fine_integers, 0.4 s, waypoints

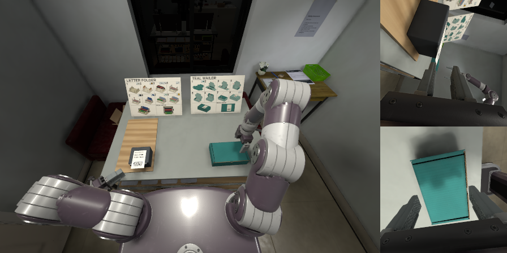R 415 -309 162, -2 -2 -100, -100 -4 2, 94. L 280 369 108, 65 -75 -10, 10 -4 99, 30. Base. Camera 16 -1 865, 61 -2 -80, -4 -100 0
41451,-30885,16234,22425,-21632,-66,9400,28033,36855,10839,15692,6314,5057,3031,0,0,0

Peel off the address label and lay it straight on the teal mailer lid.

41471,-30942,16201,22402,-21620,-190,9400,29943,34285,8339,15386,4640,4525,3031,-12,0,1
